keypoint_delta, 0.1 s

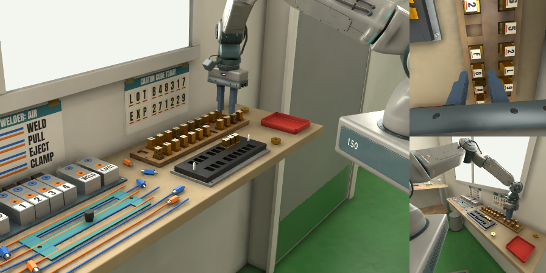R 79 499 1469, 0 100 -1, -80 0 60, 29. Base. Camera 1329, 1 37 93, 100 -3 0

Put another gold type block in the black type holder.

R500501501498500500498500500 B500500500
